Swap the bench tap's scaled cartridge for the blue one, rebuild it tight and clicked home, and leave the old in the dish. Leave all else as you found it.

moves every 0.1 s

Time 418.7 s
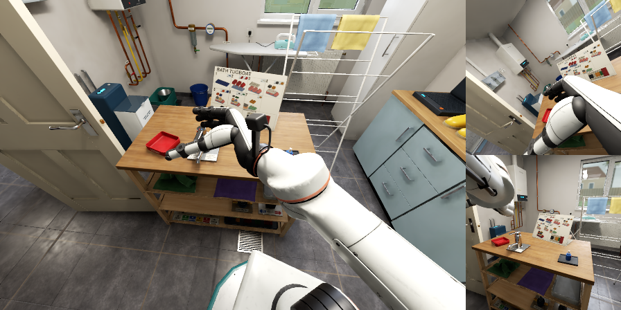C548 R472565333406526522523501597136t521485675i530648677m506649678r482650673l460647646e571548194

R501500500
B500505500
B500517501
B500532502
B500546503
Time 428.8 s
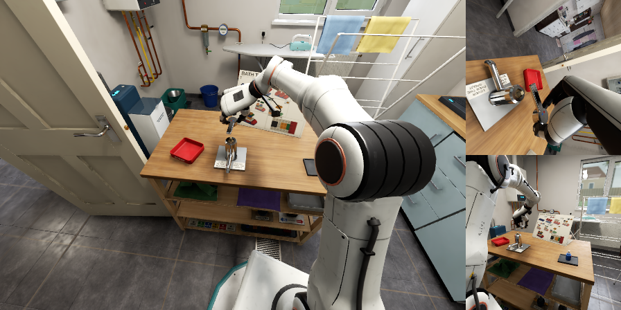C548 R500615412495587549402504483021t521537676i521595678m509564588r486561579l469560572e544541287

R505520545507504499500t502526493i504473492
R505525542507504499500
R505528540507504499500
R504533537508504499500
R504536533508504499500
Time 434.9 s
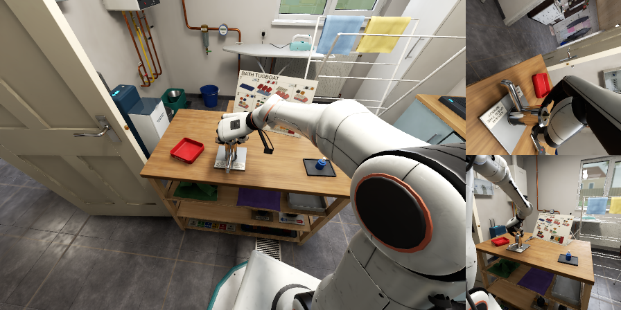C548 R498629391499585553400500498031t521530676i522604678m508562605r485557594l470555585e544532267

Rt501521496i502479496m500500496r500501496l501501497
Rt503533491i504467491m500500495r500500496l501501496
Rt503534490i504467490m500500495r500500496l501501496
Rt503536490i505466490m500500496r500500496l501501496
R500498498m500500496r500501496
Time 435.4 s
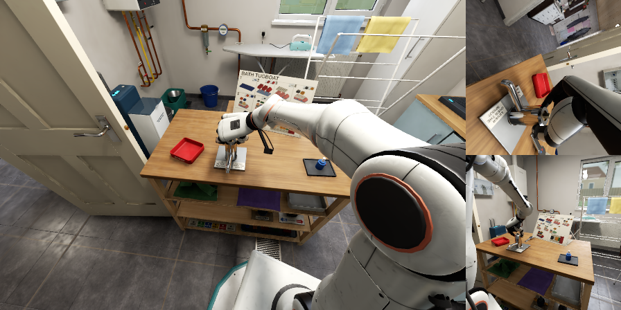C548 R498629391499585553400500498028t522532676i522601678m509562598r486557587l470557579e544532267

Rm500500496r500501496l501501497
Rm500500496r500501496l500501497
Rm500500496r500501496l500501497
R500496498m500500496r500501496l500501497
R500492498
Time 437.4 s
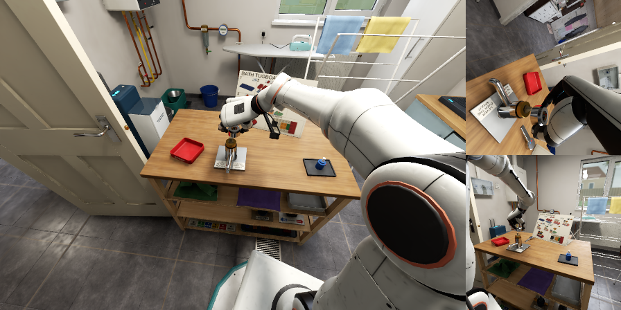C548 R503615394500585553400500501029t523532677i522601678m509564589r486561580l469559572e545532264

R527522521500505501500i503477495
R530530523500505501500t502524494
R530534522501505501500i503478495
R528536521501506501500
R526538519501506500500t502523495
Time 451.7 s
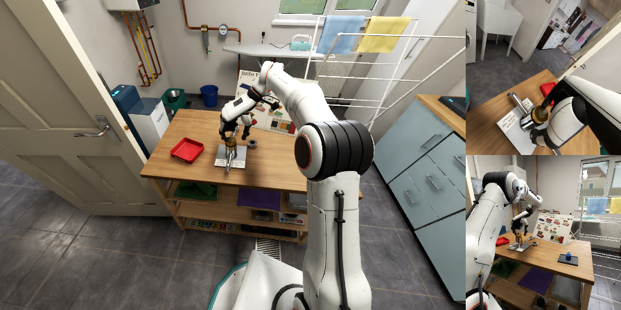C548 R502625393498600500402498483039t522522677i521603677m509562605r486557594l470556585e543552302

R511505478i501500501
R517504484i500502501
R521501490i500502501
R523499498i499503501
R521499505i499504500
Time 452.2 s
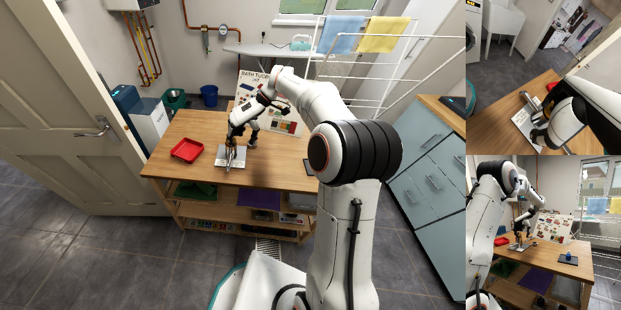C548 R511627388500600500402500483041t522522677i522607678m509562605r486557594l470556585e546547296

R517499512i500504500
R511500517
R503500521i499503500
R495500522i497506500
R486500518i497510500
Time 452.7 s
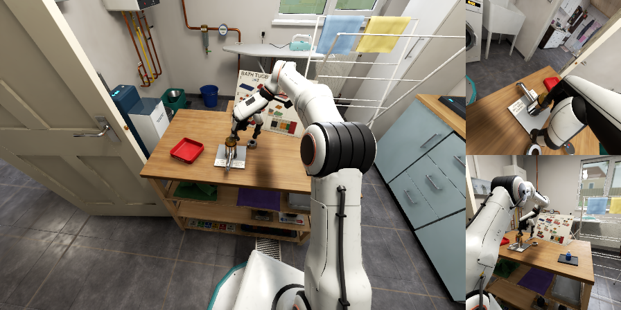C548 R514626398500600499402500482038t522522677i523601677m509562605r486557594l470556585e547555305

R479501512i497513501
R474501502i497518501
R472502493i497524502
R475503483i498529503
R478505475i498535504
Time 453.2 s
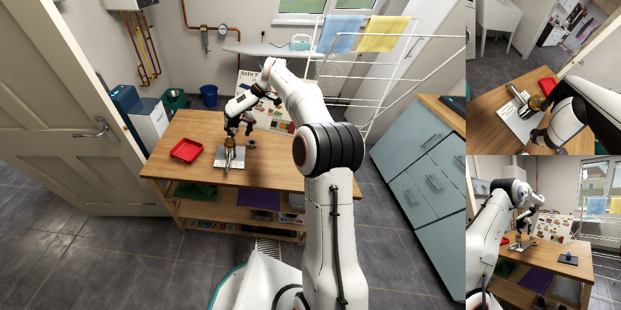C548 R506625400500600501401501484033t522522677i522590674m509562605r486557594l470556585e543556306

R485506469i498541503
R497509472i500534500
R508509478i501513499
R515499484i501487501
R520497490i501480501
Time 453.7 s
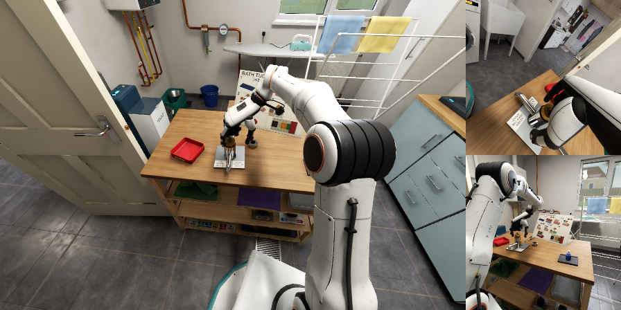C548 R506627387500600500402500483049t522522677i521623678m509562605r486557594l470556585e544547297

R522498497i501484501
R520499506i500491500
R518500513i500493500
R511500519i499496499
R504500522
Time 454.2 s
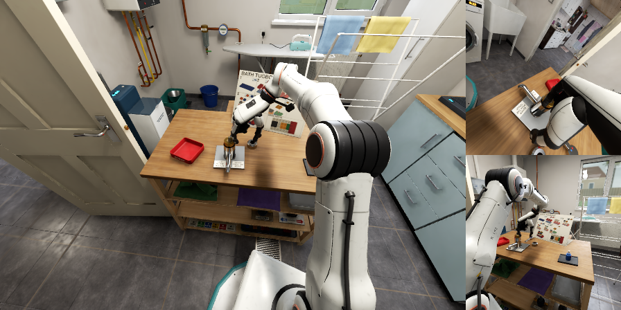C548 R515627393500600500402500482042t522522677i522608678m509562605r486557594l470556585e547551301

R495500520
R488499517i500502500
R481499510i499505501
R476499503i499508501
R475499494i499512502
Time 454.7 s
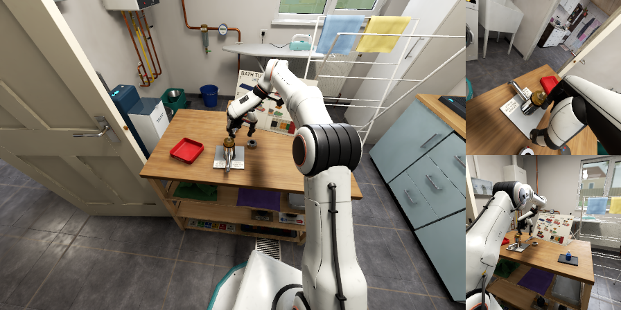C548 R508627400501600500401501483037t522522677i521599677m509562605r486557594l470556585e544558308

R477499485i500517502
R480499475i501521502
R484502470i502520501
R490502478i504505500
R491499491t499502500i501506499
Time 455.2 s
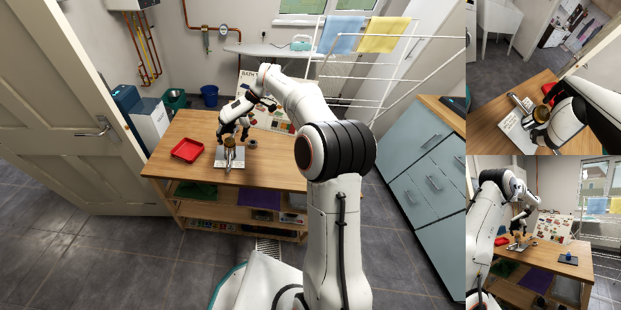C548 R500627392500600500401500483048t522522677i522620678m509562605r486557594l470556585e542551301

R492500497t500502500i500495500
R494500498t500502500i499489500
Ri499488500
Rt500504500i500499500
Rt501514498i501490499m500500497r500500497l501500498
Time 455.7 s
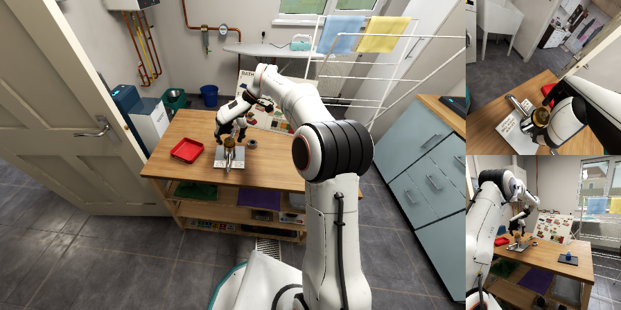C548 R497627391500600500402500483040t521526677i521613678m509562605r486557594l470556585e541551301

Rt500501500i500497500m499500500r500499500l501500500
Rt500504499i500490499m500500499r500500499l500500499
R503499501t500498500i500497500m500500501r500500501
R506499503t500496500i500501500l500500501
R512499497t500491501i500506501m500500501r500500501
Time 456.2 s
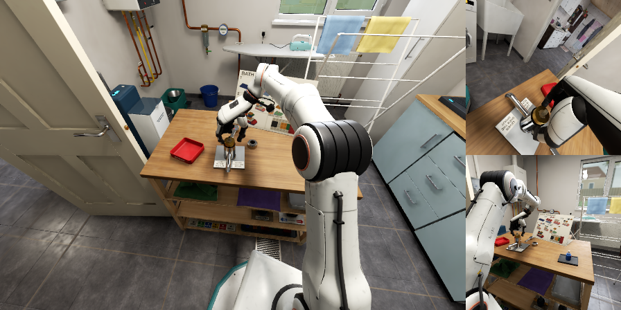C548 R499627392500600500402500482035t522528676i522609678m509562604r486557593l469555584e541552301

R518499488i500505500m500500501r500500501
R522498486i500501500
R523498490
R523499498i500493500
R523499506i499491500
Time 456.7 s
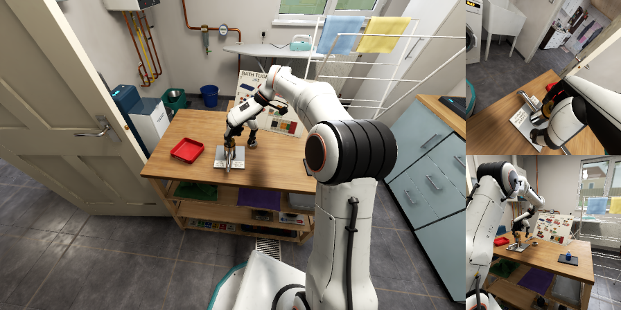C548 R509627388500600500402500482046t522522677i523616679m509562605r486557594l470555585e545548297

R519499514i498490499
R514499520i497491499
R505499525i497496499
R495500523i497502500
R488499518i498504500
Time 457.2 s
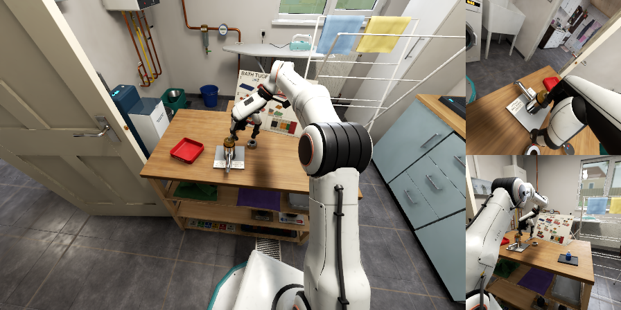C548 R513627398500600499402500482039t522522677i522603677m509562605r486557594l470555585e546556306

R482499512i497507500
R478498504i498509501
R477498496i499511501
R479499487i500512501
R482499479i500511501
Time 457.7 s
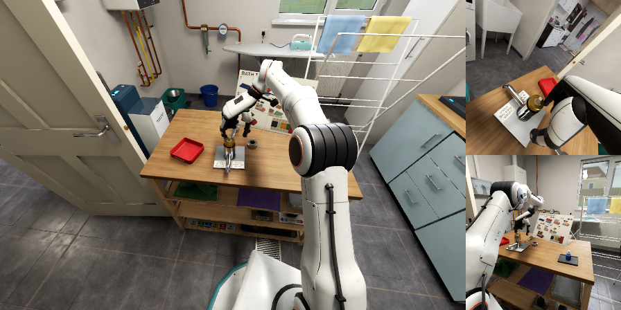C548 R502627399500600499401500483045t522522677i518615678m509562605r486557594l470555585e543558307

R492499475i502503500
R500498476
R507498479i502497500
R513498483i502495500
R519499489i502494500
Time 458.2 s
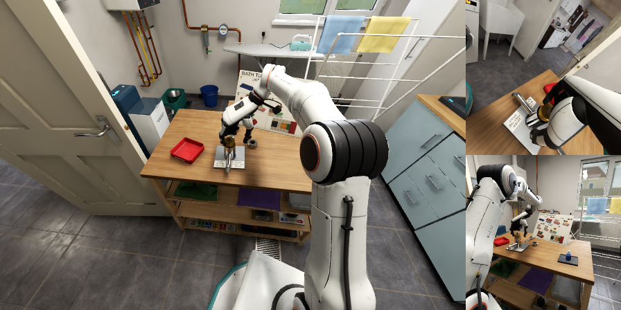C548 R504627389500600500402500483047t522522677i522618678m509562605r486557594l470555585e543549298

R522499495i501492500
R523499503500500500500i500490500
R521499510i499489500
R515499518i498491499
R508499523
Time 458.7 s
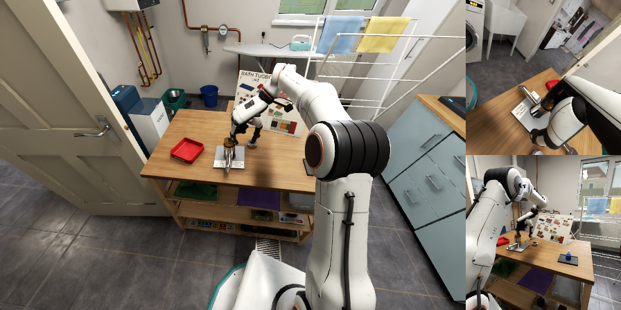C548 R513627392500600500402500481040t522522677i524605678m509562605r486557594l470555585e547551301

R498500523i497501500
R491499519i497504500
R484499514i497506501
R479499507i498508501
R477498498i499510501
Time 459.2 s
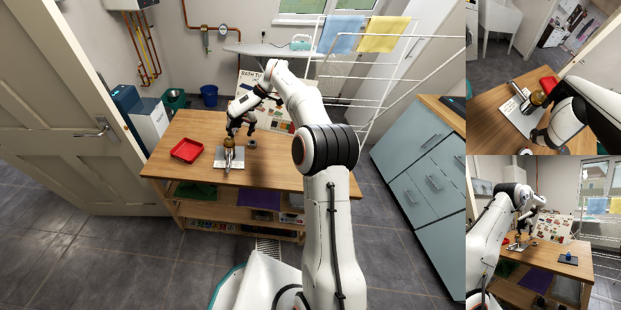C548 R507627401500600500401500483040t522522677i520605678m509562605r486557594l470555585e545559309

R477499490i500510501
R482499482i501510500
R490499478
R498498478i502499500
R504499478i502496500
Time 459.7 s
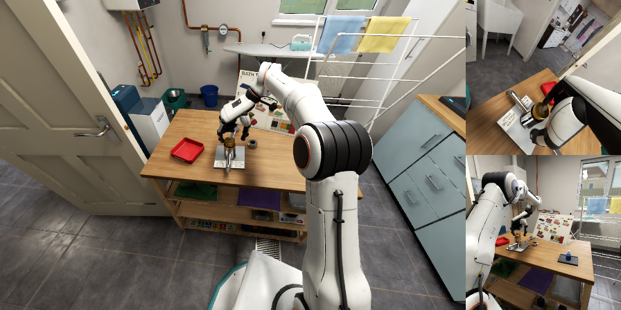C548 R501627393500600500402500483046t522522677i521617678m509562605r486557594l470555585e542552302

R511499481i502495500
R517498486i501494500
R521498493i500493500
R523499500i500492500
R522499509i499491499
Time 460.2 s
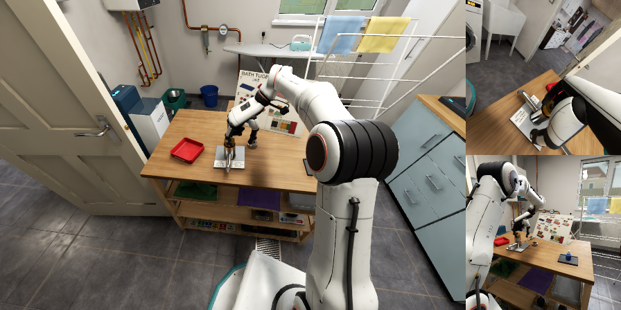C548 R510627388500600500402500482043t522522677i524611678m509562605r486557594l470555585e545548297

R517499516i498493499
R509499521
R501500522i497503500
R493499520i498505501
R486499516i498506501
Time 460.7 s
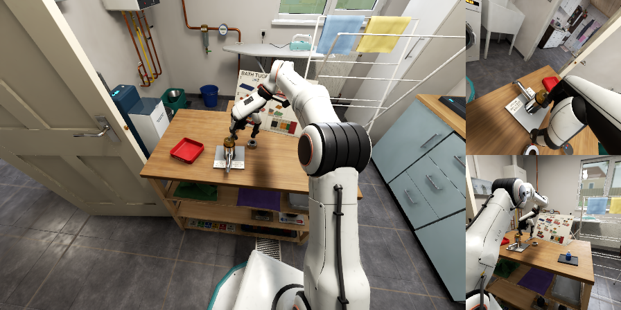C548 R512627399500600500402500482039t522522677i521604677m509562605r486557594l470555585e546556306

R480499509i499508501
R477499501i499509501
R477499492i500510501
R480499485i501509500
R486499479
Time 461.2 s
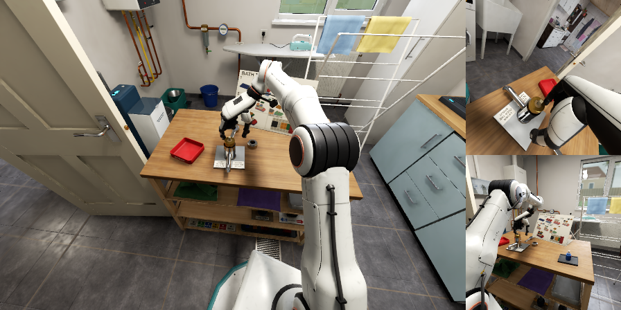C548 R502627398500600500401500483046t522522677i520617678m509562605r486557594l470555585e543557307

R490499477i502499500
R490499483i502497500
R490500492t499502500i501499500
R492500497i500495500
R494500498i500495500
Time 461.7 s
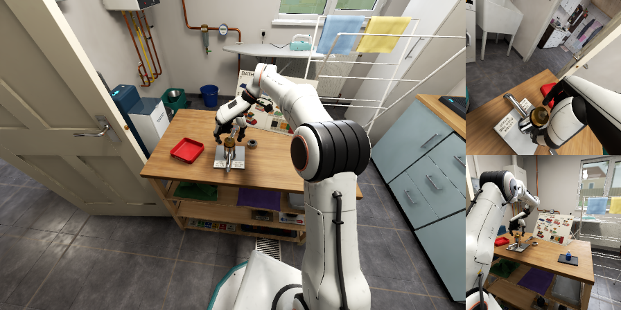C548 R497627392500600500402500483042t521524677i521613678m509562605r486557594l470555585e541552301

Ri500495500
Rt501507499i501495500m500500499r500500499l501500499
Rt501500500i500499500m500500501r500500501l501500500
Rr500500501
Rt500501500i500498500m500500501
Rt500505500i500495500
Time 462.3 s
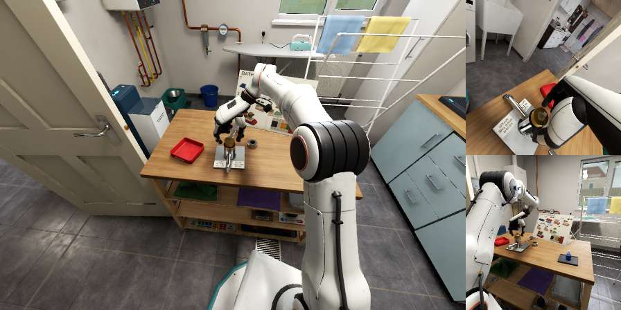C548 R496627392500600500402500483039t522525677i522608678m509562606r486557594l470555585e540552301

R500498499
Rt500505500i500495500r500500499
Rt500504500i500496500
Rt500504500i500496500
Rt500504500i500496500
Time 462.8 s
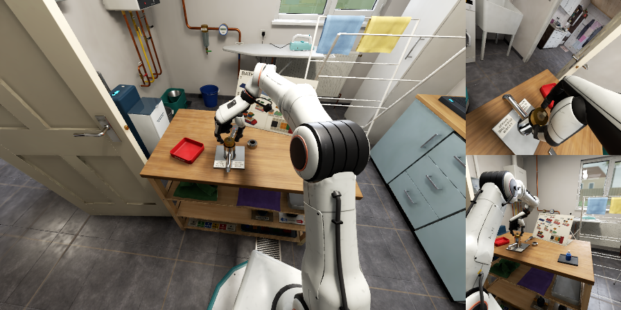C548 R496627393500600500402500483028t522532677i522601678m509562606r486557594l470555585e540552301

Rt500499500i500496500
Ri500495500
Rt500507499i500494499m500500498r500500499l500500499
Rt501517497i501489497m500499495r500500496l500500496
Rt502523495i502483495l501500496
Ri502482495m500500495r500500496l501501496
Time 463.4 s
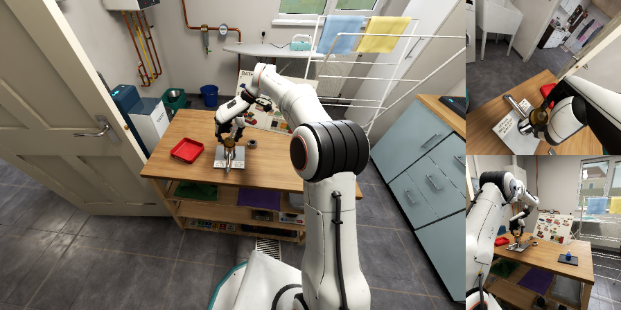C548 R496627393500600500402500483024t521534677i522598678m509561602r486557590l470556582e540552301

Rt502521495i502481495m500500495r500500496l501501496
Rr500500496
Rm500500496r500501496l500501497
Rm500500496r500501496l500501497
hold
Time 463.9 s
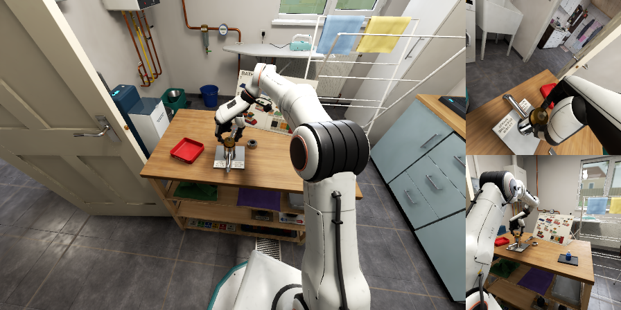C548 R496627393500600500402500483023t522535677i522598678m509561596r486557585l470557577e540552301

R500495499m500500496r499501496l500501497
R500490499
R500483498t501521495m500501497r499502498l500501498
R501478498
R501477499m500502498r500502499l500501499
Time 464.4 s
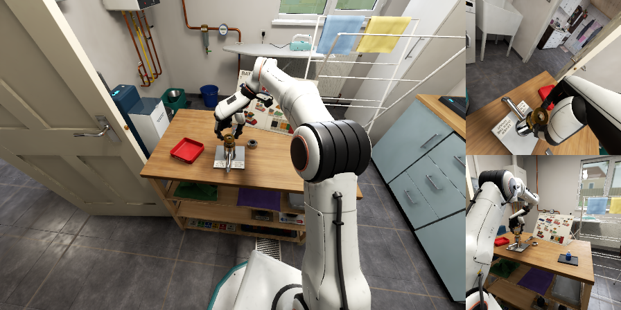C548 R496621392500600500402500482024t521535677i521598678m509562590r486559581l469559573e540551301

R501479499500500499500
R501487499r500502499
hold
hold
hold
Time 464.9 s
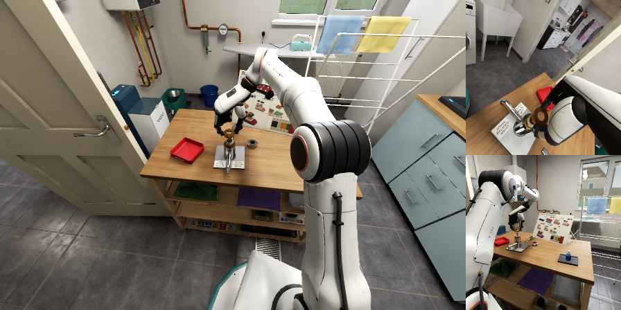C548 R496616393501600500402501483024t521535676i521598678m509564589r486561580l469560572e540551301

hold
R505494497
R512491495
R525497493500500501500
R536507490
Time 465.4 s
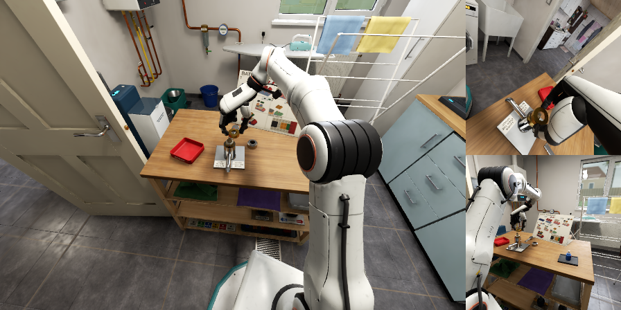C548 R501614391500600500402500482024t521535676i521598678m509564589r486561580l469560572e543550299

R544518489t502520496i503482496
R545524488
R544531488
R542534488499499500500
R538538490
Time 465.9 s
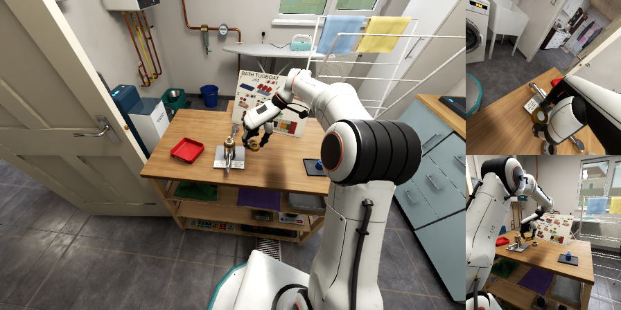C548 R527631385499600500402499482024t521535677i522598678m509564589r486561580l469560572e551546295

R534540491
R526539493
R518534494
R511526496
R506519497
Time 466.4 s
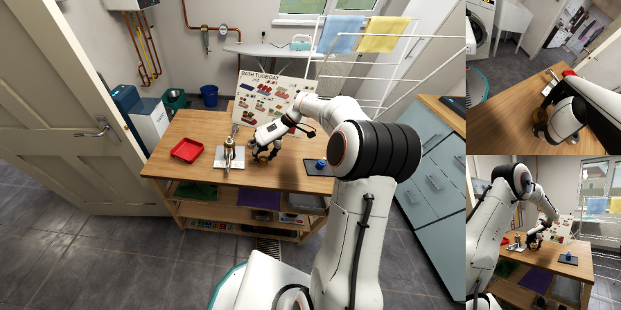C548 R537648382499600499402499482024t521535677i522598678m509564589r486561580l469560572e555549298

R503513498
R502509498
R501506499
R501504499
R500502499
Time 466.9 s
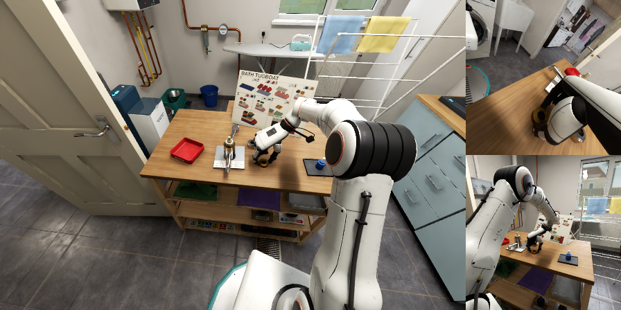C548 R538654382500600499402500482024t521535677i522598678m509564589r486561580l469560572e556551300

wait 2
R501501499t502514497i501486497
Rt500505499i500495499
Rt500499500i500501500
R500500498t500498500
Rt500497500i501501500
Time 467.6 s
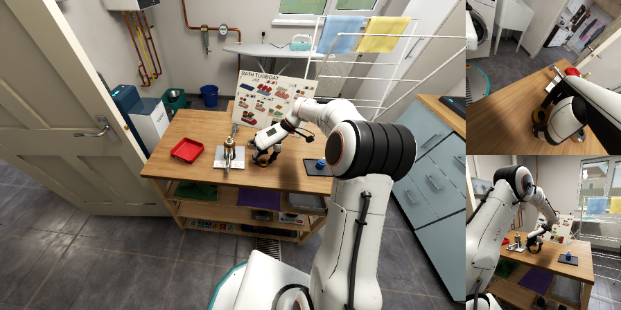C548 R538654383500600499402500482026t521535677i522601678m509564589r486561580l469560572e556550300

R501500499t500497500i500501500
Rt500493500i500505500m500499503r500499502l500499502
Rt500487500i499510500m500499508r500500505l500500504
Rt500487500m500497510r500497508l500498505
R500495499t500489500i499505500m500499510r500498505l501497508
